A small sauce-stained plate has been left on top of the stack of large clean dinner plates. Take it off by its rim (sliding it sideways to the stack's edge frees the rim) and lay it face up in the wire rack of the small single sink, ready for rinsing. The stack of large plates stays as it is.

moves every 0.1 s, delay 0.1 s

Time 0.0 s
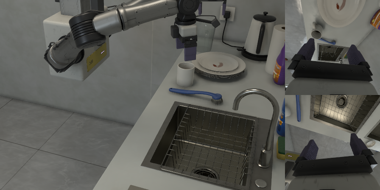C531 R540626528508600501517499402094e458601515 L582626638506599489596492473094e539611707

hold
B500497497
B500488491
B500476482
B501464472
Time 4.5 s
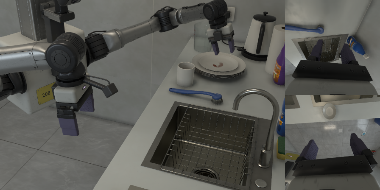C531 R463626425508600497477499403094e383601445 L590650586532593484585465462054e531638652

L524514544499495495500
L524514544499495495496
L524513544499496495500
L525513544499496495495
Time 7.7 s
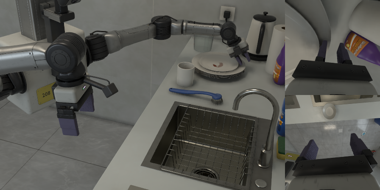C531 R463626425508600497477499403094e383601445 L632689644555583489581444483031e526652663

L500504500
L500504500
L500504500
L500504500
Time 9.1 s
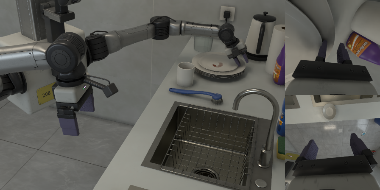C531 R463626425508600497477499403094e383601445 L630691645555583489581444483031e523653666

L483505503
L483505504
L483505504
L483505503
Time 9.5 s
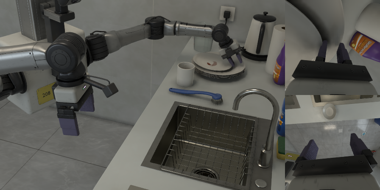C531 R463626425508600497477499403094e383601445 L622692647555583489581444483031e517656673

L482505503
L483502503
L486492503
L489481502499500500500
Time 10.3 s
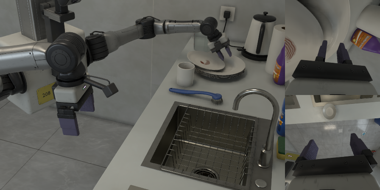C531 R463626425508600497477499403094e383601445 L609685650556582488580443483031e505660683

L449492509498500492500
L449492509498500492500
L450492509498500491500e448523514
L449492509498500491500e447524510
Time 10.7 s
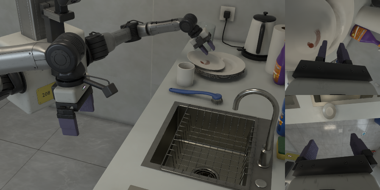C531 R463626425508600497477499403094e383601445 L586678654567573486572432485031e485670693

L449494509498500491500e446523506
L453497508498500491500e448525501
L466509505498501491500e455527496
L480521503498501491500e463528492
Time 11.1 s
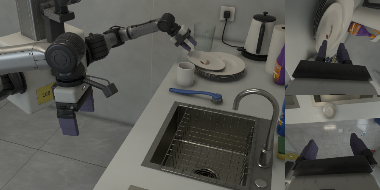C531 R463626425508600497477499403094e383601445 L565676659576563485561422488031e462681696

L491523501499500492500
L496518500499500494500
L499510500
hold
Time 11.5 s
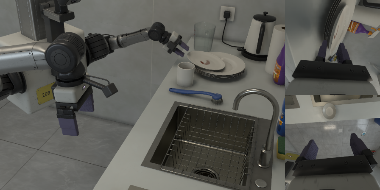C531 R463626425508600497477499403094e383601445 L559684660583553483552415489031e449691693

hold
hold
L505504498499500500500
L510508496499500500492
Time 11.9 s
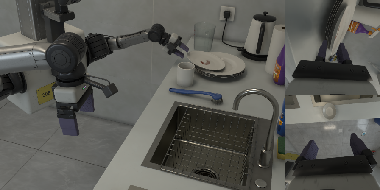C531 R463626425508600497477499403094e383601445 L559685660583552483551415490031e449692693

L512508495499500500500
L512507496499500500469
L510507498
L508506498
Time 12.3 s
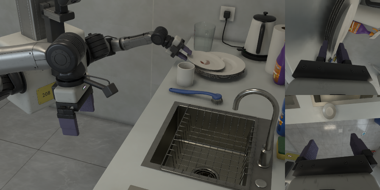C531 R463626425508600497477499403094e383601445 L564688658583552482551415491024e453692692

L505503499
hold
hold
hold
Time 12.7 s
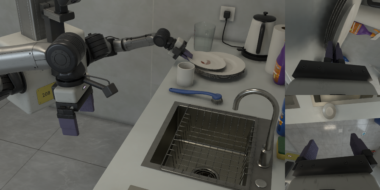C531 R463626425508600497477499403094e383601445 L566690657583553482552415491005e455693692

hold
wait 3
L500488500e503500500
L500475500e507496502
L501464500e511489504
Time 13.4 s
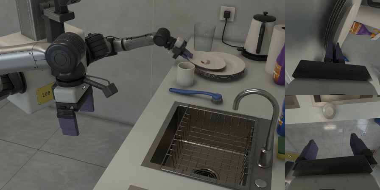C531 R463626425508600497477499403094e383601445 L566689657583553482552415491005e456692692

L501458497500501499500e514485505
L503459486500505499500e520485504
L505465472500509498500
L508477458500513498500
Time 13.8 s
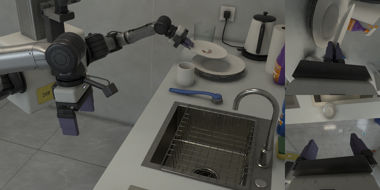C531 R463626426508600497477499403094e383601445 L566672655582554479552416489005e463686694

L509489448500517499500
L509496444500519500500e532491496
L508498444500519499500e532491494
L508498444500518499500e533488493
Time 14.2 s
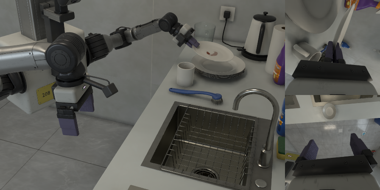C531 R463626425508600497477499403094e383601445 L569666633574554460548416476005e476680693

L508499445500518499500e534484492
L508499445500519499500e536484489
L508499445500519499500e536483487
L508498444500518499500e538479484
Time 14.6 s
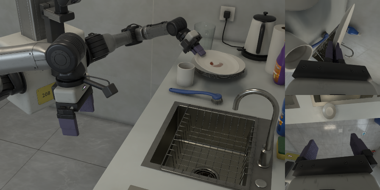C531 R463626425508600497477499403094e383601445 L571666612562554444541416464005e491673689

L508499445500518500500e538476482
L507499446500518500500e538476478
L508498446500518499500
L508498446500518499500
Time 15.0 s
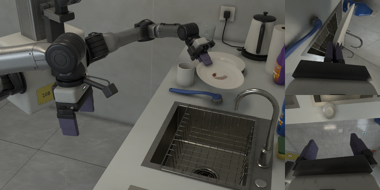C531 R463626425508600497477499403094e383601445 L574666584541556428528417452005e508663680

L508499446500518500500
L507499446500518500500
L507499446500518499500
L507501447500518499500
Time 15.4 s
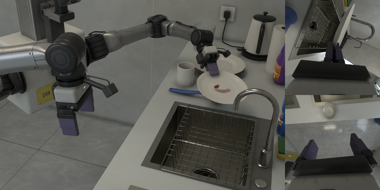C531 R463626425508600497477499403094e383601445 L576666563522557420515418445005e524651665

L506504447500518500500e529482451
L503509450501517500500e526488450
L501514455501515500500e521496454
L498521461501513500500e516501460
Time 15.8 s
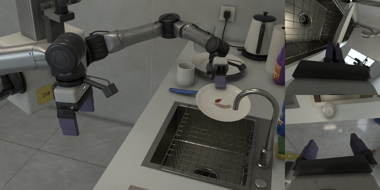C531 R463626425508600497477499403094e383601445 L577668537496559419497419442005e536643643

L495526466501512499500
L493529471502510499500
L492529476502508500500
L494522482501506500500
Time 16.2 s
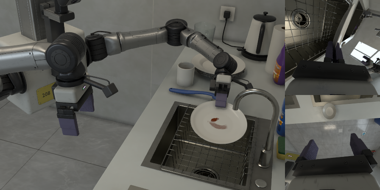C531 R463626425508600497477499403094e383601445 L575680521481562423485421440005e542645626

L496514489501504500500
L499505495
L500501499
L500499500498500500500
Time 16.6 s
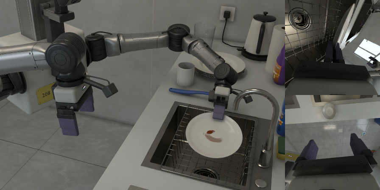C531 R463626425508600497477499403094e383601445 L573687515477564427481423439005e543648620

hold
hold
L501509500500500500500
L502520500501500500500
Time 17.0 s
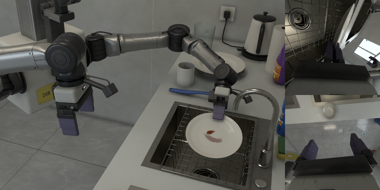C531 R463626425508600497477499403094e383601445 L573687515477563426481422440005e543648620

L502528500501500500500e502509494
L502530500501500500500
L502525501501500500500
L501518500501500499521
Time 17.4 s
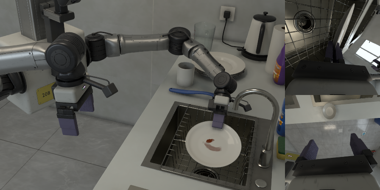C531 R463626425508600497477499403094e383601445 L574698515477565428480424438005e544652618

L501512500
L500509500500500500500
L500506500502500500500
L500504499505500499500
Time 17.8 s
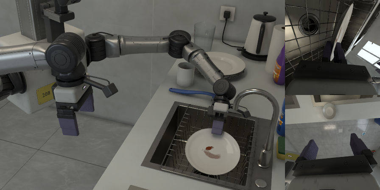C531 R463626425508600497477499403094e383601445 L574705515478567429480425437018e544654617

L500505500506500498500
L501507501506500498500
L501510503506500499500
L501511503505500499500
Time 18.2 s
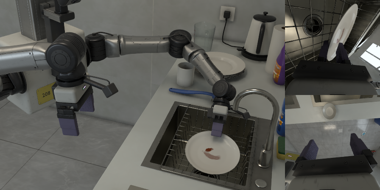C531 R463626425508600497477499403094e383601445 L574707516479572434478431431026e544653614

L500510502505500499500
L500508502504500499500e500496496
L501507502504500499500e500496496
L501506501503500499500e500496496
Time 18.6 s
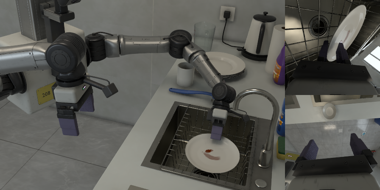C531 R463626425508600497477499403094e383601445 L574712517481578440477437426026e544652612

L500504501502500499500e500498498
L500501500
hold
hold
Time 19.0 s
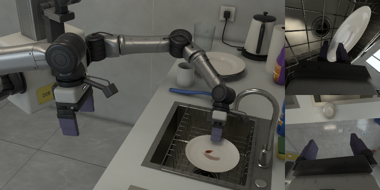C531 R463626425508600497477499403094e383601445 L574713517482580443476440424026e544651611

hold
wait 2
L500501499
hold
hold
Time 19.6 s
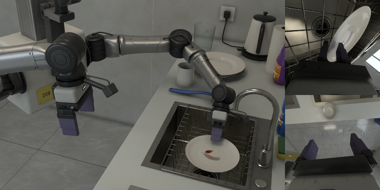C531 R463626426508600497477499403094e383601445 L574714517482580443476440424026e544652611

hold
hold
L501499505
L503499510
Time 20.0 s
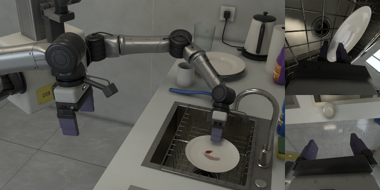C531 R463626425508600497477499403094e383601445 L574714517482580443476440424026e544652611

L504496513
L504493513500500500503
L504485513
L504477514500500500519
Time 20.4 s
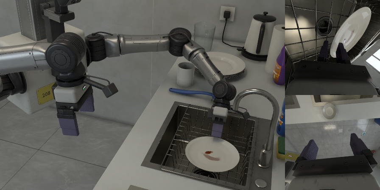C531 R463626425508600497477499403094e383601445 L576711523482580443476440424026e544651616

L505469516
L505466517500500500534e496486516
L505464518e495483516
L505463518500500500533
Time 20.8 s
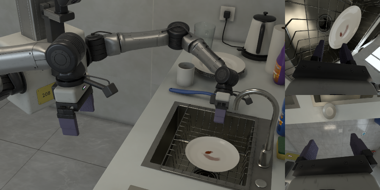C531 R463626425508600497477499403094e383601445 L578699529482580442476440424046e543646622

L505462518
L505462518501500501527
L505467516
L504473513500500500512
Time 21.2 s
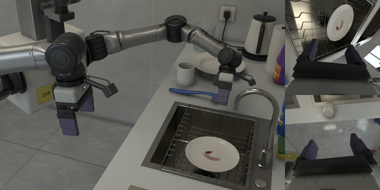C531 R463626425508600497477499403094e383601445 L581681538482580443476440424086e541641629

L502481509
L501489505
L501495502
hold
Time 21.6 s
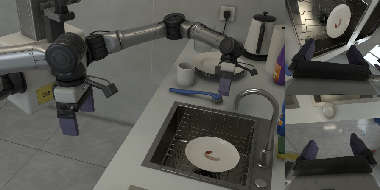C531 R463626425508600497477499403094e383601445 L582674541482580442476440424094e540639632

L500500500
hold
hold
hold
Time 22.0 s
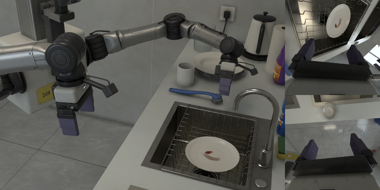C531 R463626425508600497477499403094e383601445 L582674541482580442476440424094e540639632

hold
hold
hold
hold
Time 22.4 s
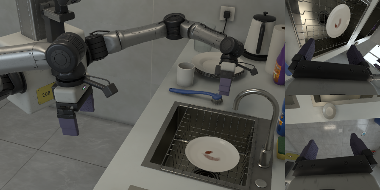C531 R463626425508600497477499403094e383601445 L582674541482580443476440424094e540639632

done
